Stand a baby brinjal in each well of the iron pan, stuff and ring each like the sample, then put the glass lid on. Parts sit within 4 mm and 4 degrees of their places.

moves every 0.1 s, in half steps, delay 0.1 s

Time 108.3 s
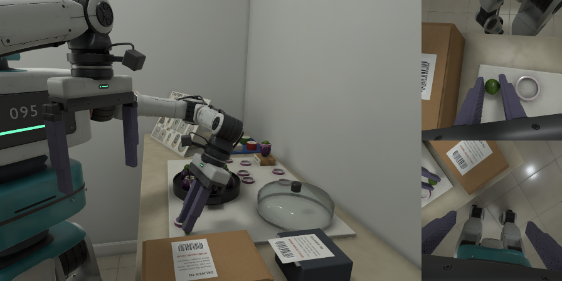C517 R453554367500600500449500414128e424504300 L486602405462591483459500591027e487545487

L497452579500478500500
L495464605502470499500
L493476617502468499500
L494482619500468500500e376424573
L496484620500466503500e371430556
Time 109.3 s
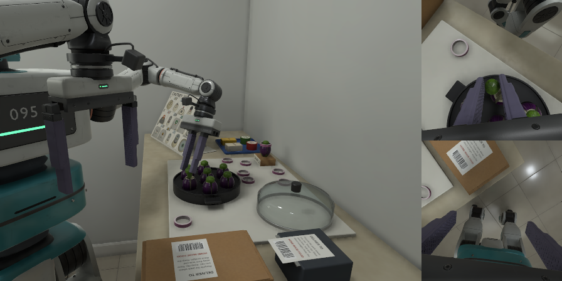C517 R453554367500600500448500414128e424505300 L484588460475591466419501559027e435514517

L499500520
L501500507
hold
hold
L500508500
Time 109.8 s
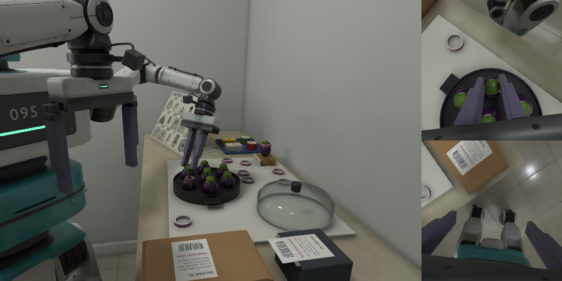C517 R453554367500600500448500414128e424505300 L484588463475591466419500559027e434514517

L500518500
L499524498
L499526498
L500522500
L501518502500500500509
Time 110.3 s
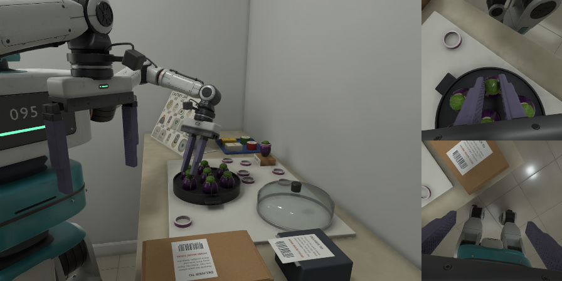C517 R453554367500600500449500414128e424505300 L484594463475591466419500559027e435514517

L501510502
L500504500
L500502500
hold
hold
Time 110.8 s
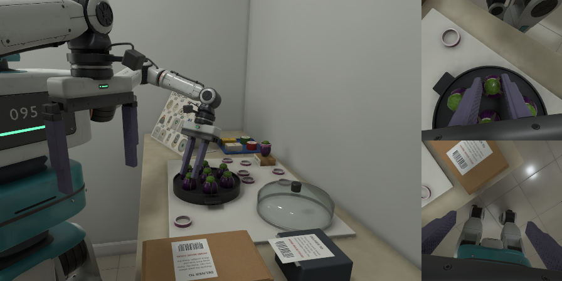C517 R453554367500600500449500414128e424505300 L484595463475591466419500559036e435514517

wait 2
L499486498
L503472500500500500523
L515462508502496499500
L534460518502490499500
L562472531502478499500e517512501
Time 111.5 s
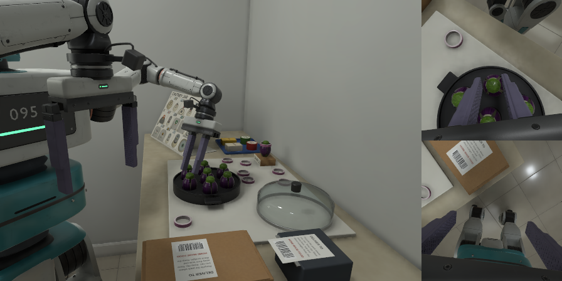C517 R453554367500600500449500414128e424505300 L486589464476591466418500557036e435514517

L585490546503466497500
L598500552503460497500
L600504554503456500500
L601506553502456499500
L601506553500456497500
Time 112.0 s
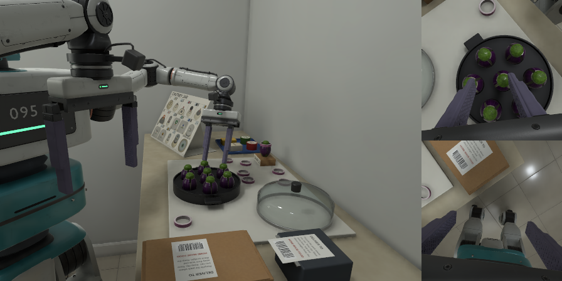C517 R453554367500600500449500414128e424505300 L511586477489592462403499526059e445518516

L600510554499456498500
L597518554499458498500
L582530546499466498500
L561538534499474498500
L535536520500484497500
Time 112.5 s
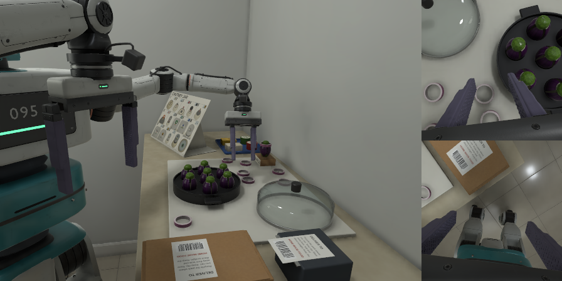C517 R453554367500600500449500414128e424504300 L535591490504591458401499489059e459525512

L516530510
L505518503
hold
hold
hold
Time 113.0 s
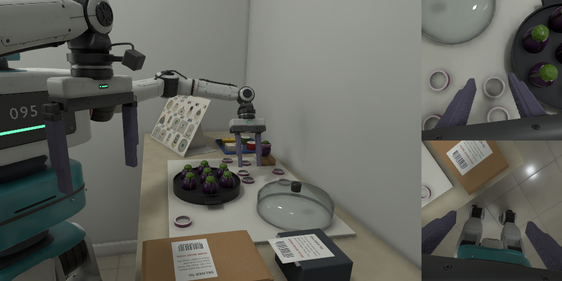C517 R453554367500600500448500414128e424504300 L539597492507591458401500485059e460526511

L500516500
L500534500500500500497
L500544500
L498548501
L498542501
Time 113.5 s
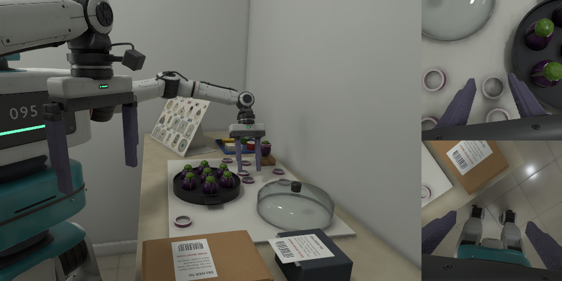C517 R453554367500600500449500414128e424505300 L539604492507591458401500485058e462527511

L500532500500500500497
L500520500
L500510500500500500497
hold
L500500500500500500497
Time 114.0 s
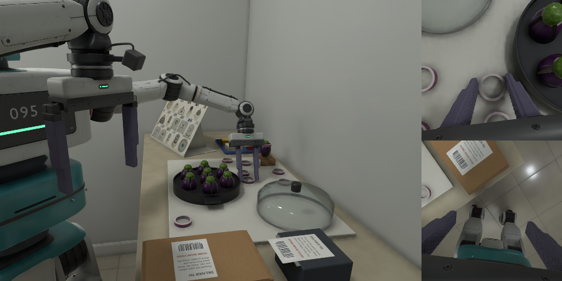C517 R453554367500600500449500414128e424504300 L539611492507591458401500485050e463528510

hold
hold
L500500500500500500497
L500498500
L500488500
L500472500
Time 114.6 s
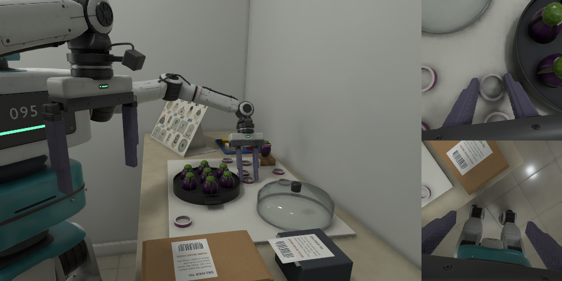C517 R453554367500600500449500414128e424504300 L539610492507591458401500485047e462528510

L494450500500498500500
L485432495
L462422490500500500497
L440420483e433466524
L424436479e420460521
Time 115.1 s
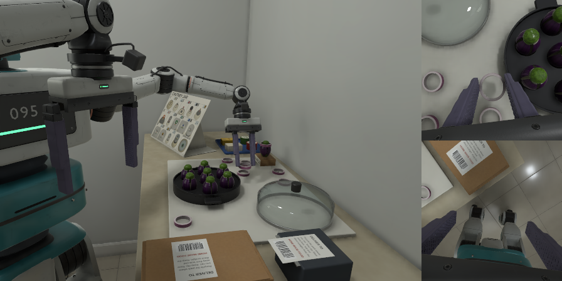C517 R453554367500600500448500414128e424504300 L533594490507591459401500484047e456522513

L419458477498498501500e421462516
L432480480
L447496485
L469512492
L489520496
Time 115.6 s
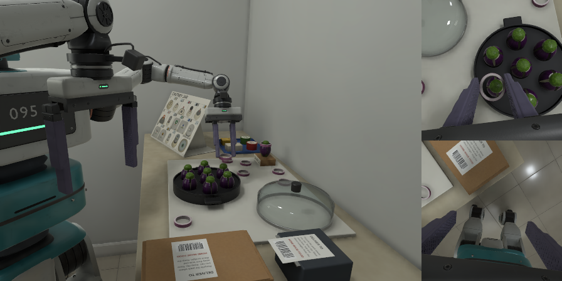C517 R453554367500600500449500414128e424505300 L514587485508591459401500483046e435513517

L499514498
hold
hold
L500508500
L500518500
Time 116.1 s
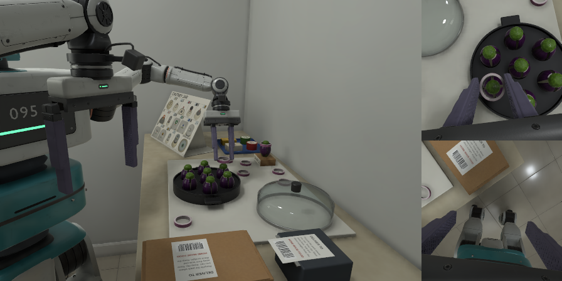C517 R453554367500600500449500414128e424505300 L514589485507591458401500483046e436514517

L500524500
L500524500
L500522500
L500518500
L500514500
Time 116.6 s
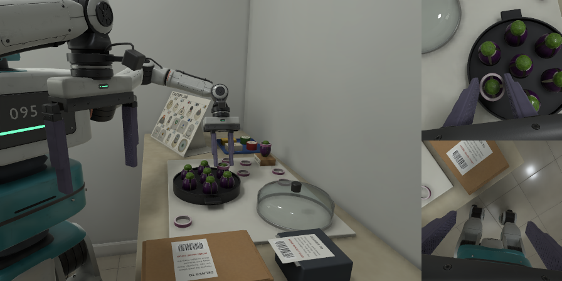C517 R453554367500600500449500414128e424505300 L514595485507591458401500483046e437515517

L500510500500500500503
L501506502
hold
hold
hold
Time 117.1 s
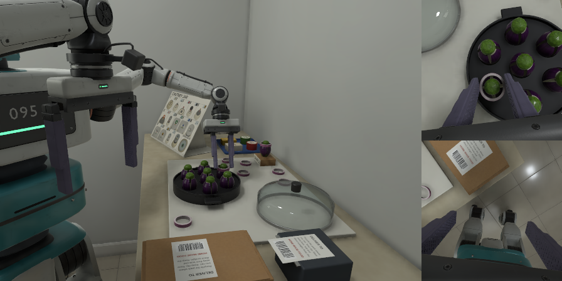C517 R453554367500600500448500414128e424505300 L514597485507591458401500483049e437515517

hold
L499500498500500500510
hold
hold
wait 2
L501484502
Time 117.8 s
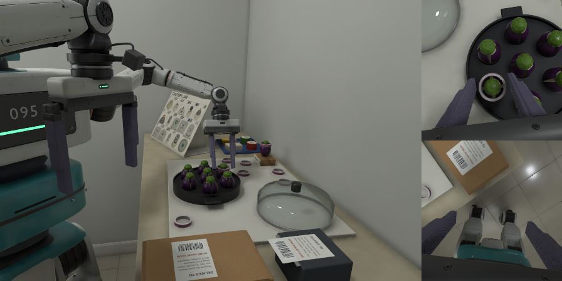C517 R453554367500600500449500414128e424505300 L514597485507591458401500483059e437515517

L503468503
L514464517500496500500
L532468533500490500500
L557490559500482500500
L575512581501474502500
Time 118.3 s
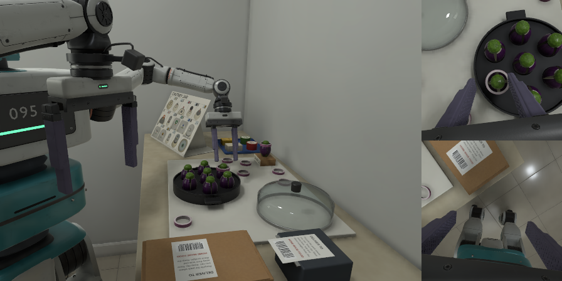C517 R453554367500600500449500414128e424505300 L519589491509591459402500478059e441515517

L575522581500474500500
L565524568502478499500
L543526547502486499500
L525526526502492499500
L512518511
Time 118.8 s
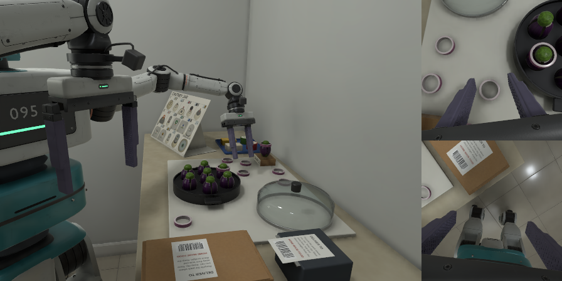C517 R453554367500600500449500414128e424505300 L536595508516590460408499460059e454522514

hold
hold
hold
L500516500
L500534500500500500497
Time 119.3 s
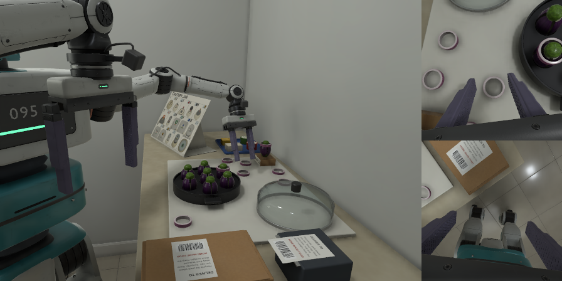C517 R453554367500600500448500414128e424505300 L537597509517591461409500459059e454523514

L500544500
L501548502
L498542501
L500532500502500499497
L500520500
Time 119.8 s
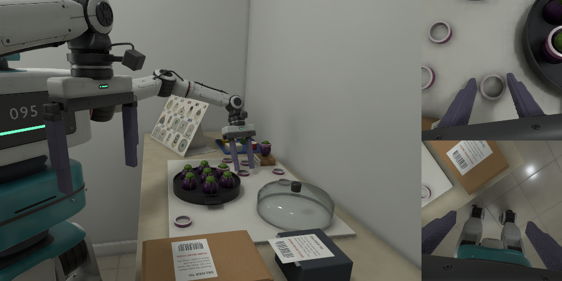C517 R453554367500600500449500414128e424505300 L537609509517591461409500459054e457525513

L500510500500500500497
hold
L500500500500500500497
hold
L500500500500500500497
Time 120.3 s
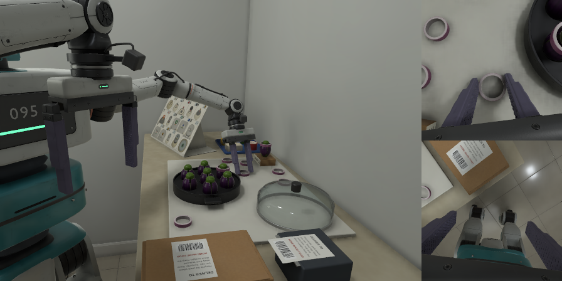C517 R453554367500600500449500414128e424505300 L537611509518591461409500459048e457525513

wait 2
L500498500
L500484500500500500497
L496466498
L475446490501506502500
L449432478501512502500
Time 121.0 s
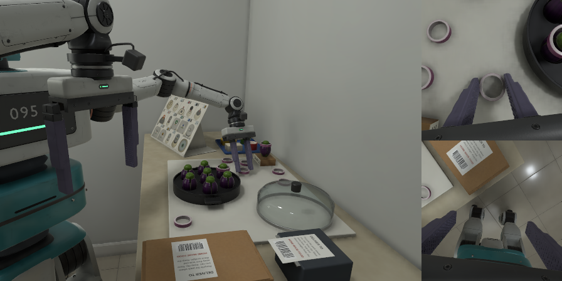C517 R453554367500600500449500414128e424505300 L536606508517591461408500460045e453523514

L420432466500516500500
L395440456500520500500e402456516
L387450452498524501500
L390458452496522501500
L408470458496518501500
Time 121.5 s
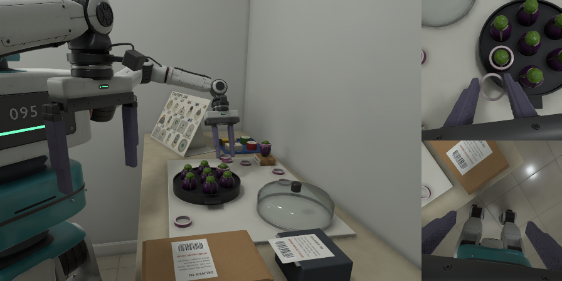C517 R453554367500600500449500414128e424505300 L511589498510591460403501477045e428511517

L429484467498512501500
L456504480498506501500
L481518493
L496516498
L499506498498502501500
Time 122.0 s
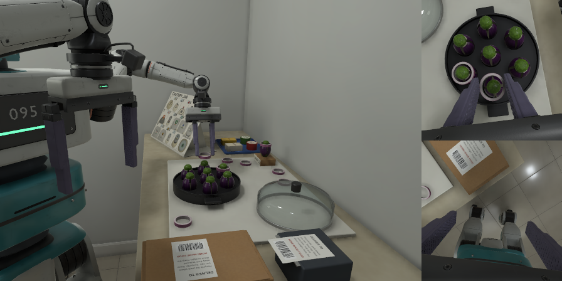C517 R453554367500600500449500414128e424505300 L497588492507591459401501483045e419508516

hold
hold
L500508500
L500516500
L500522500
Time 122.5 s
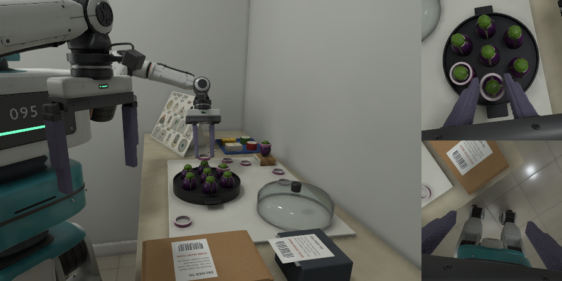C517 R453554367500600500449500414128e424505300 L497590492507591458401500484045e420509516

L500524500
L500522500
L500518500
L500514500
L500510500500500500504
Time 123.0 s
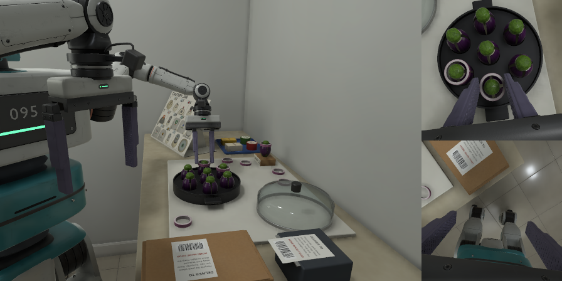C517 R453554367500600500449500414128e424505300 L497595492507591458401500484045e421510517

L500506500
hold
hold
hold
L498500501
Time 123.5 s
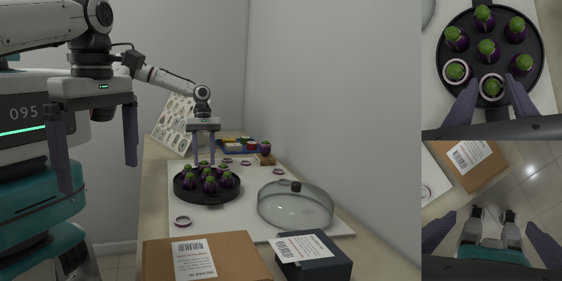C517 R453554367500600500448500414128e424505300 L497597492507591458401500484049e421511517

L498500501500500500510
L500500500
hold
hold
L500484500
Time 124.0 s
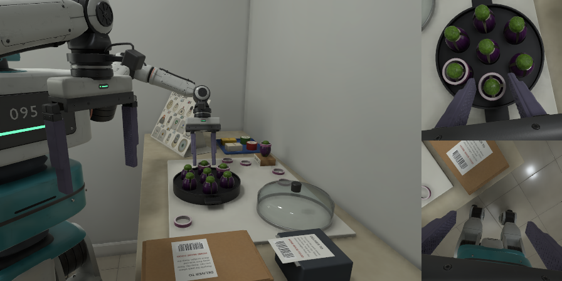C517 R453554367500600500449500414128e424505300 L497597492507591458401500484059e421511517

L501470504
L510464521503494500500
L523466541503486500500
L536484569501470502500
L549506593503456503500
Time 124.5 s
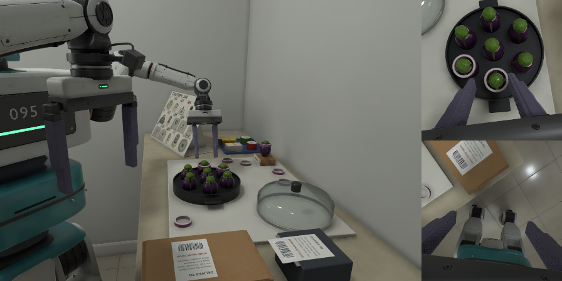C517 R453554367500600500449500414128e424505300 L500589499510591460403500476059e422509516

L553516605504450502500
L553520607504448499500
L555520609502448496500
L553522607500450497500
L548520598497456497500
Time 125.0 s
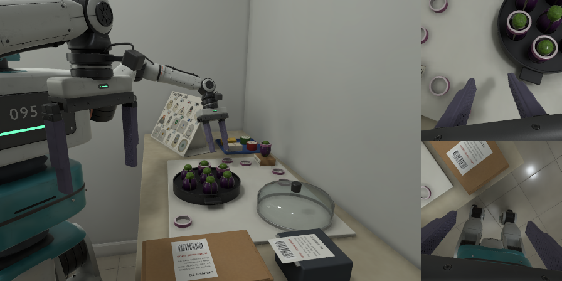C517 R453554367500600500449500414128e424505300 L515593528526592470424500434059e433514517

L541516584499464496500
L531512560500478497500
L520508538502490499500
L510504521
hold
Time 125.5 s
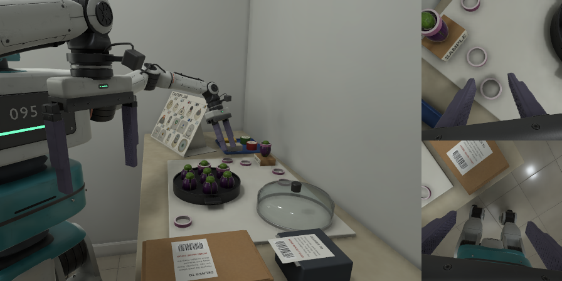C517 R453554367500600500449500414128e424505300 L524597545534591475441500419059e442520517

hold
hold
L500516500
L500534500500500500497
L500546500
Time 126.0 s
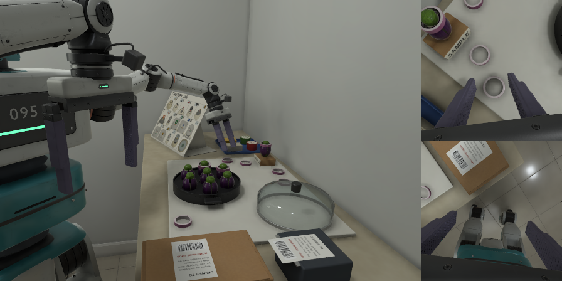C517 R453554367500600500449500414128e424505300 L523599545534591475441500419059e443521517

L500548500
L500542500
L500532500500500500497
L498520501
L500510500500500500497
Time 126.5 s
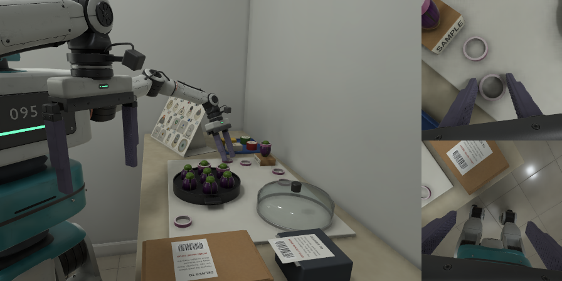C517 R453554367500600500449500414128e424505300 L524610545534591475441500419053e445526517

hold
L500500500500500500497
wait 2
L500500500500500500497
L500498500
L500486500
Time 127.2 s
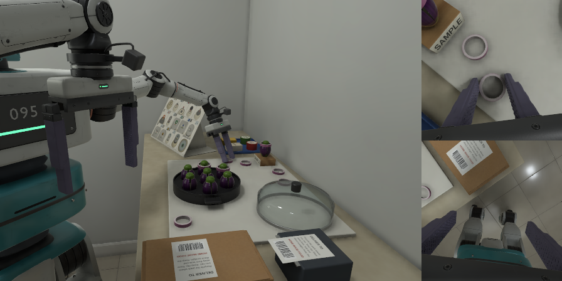C517 R453554367500600500448500414128e424505300 L524611545534591475441500419047e445526517

L499472498
L495450485501504502500
L489432469501512502500
L482432439501522502497e454462502
L472444413503532503500e449466502
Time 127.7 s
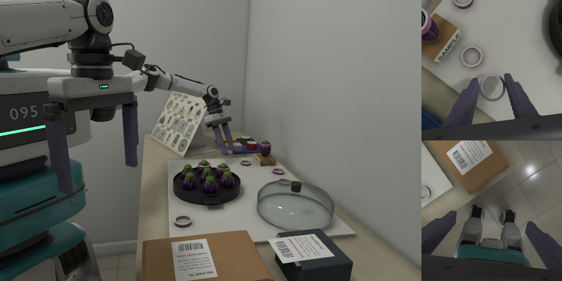C517 R453554367500600500449500414128e424505300 L521597538531591473434500425047e437518518

L468458396503538503500e451466498
L465472390500538503500
L464482385498538501500
L463486384497538500500
L461486385496538501500
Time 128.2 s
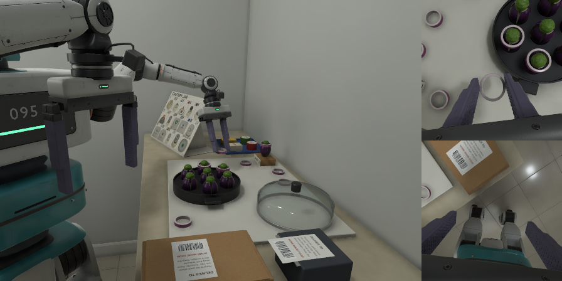C517 R453554367500600500449500414128e424505300 L511589508519592467412501452046e426510517

L463486387496538501500
L464486388494538500500
L465488395494534500500
L471494411494524500500
L479502430496514501500
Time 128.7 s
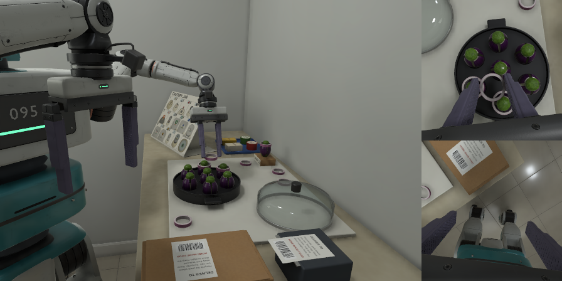C517 R453554367500600500449500414128e424505300 L502585479508591460402501482046e423508516

L489514457496508501500
L496522480
L498516494
hold
hold
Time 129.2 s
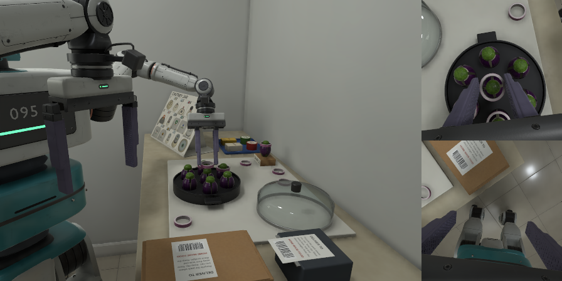C517 R453554367500600500449500414128e424505300 L500589473506591458401500485046e424509516

hold
L500508500
L500516500
L500522500
L500524500
L500522500
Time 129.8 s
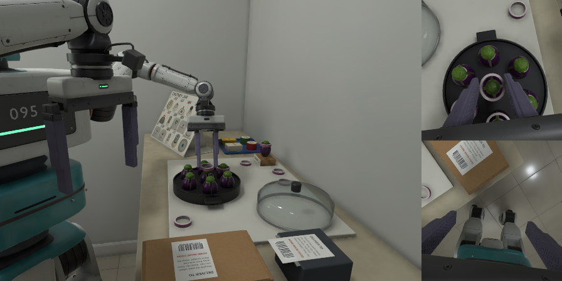C517 R453554367500600500449500414128e424505300 L500592473506591458401500485046e425509517

L500518500
L500514500
L500510500502500499503
L500506500
L500504500500500500500
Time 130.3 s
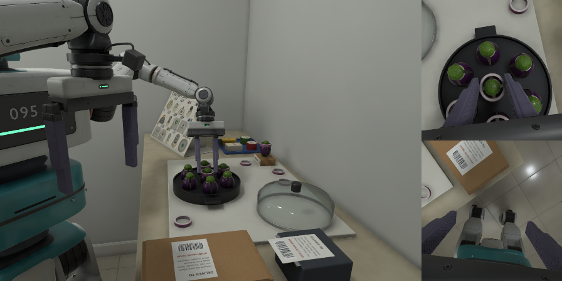C517 R453554367500600500448500414128e424505300 L500596473507591458401500486047e426510517

hold
L500500500
hold
L500500500500500500510
hold
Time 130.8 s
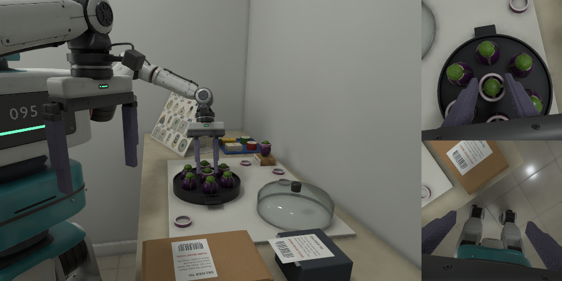C517 R453554367500600500448500414128e424505300 L500597473506591458401500486059e426510517

hold
hold
L500484500
L498468501502504499481e487500500
L498466507506518492500
L499470514512538487500
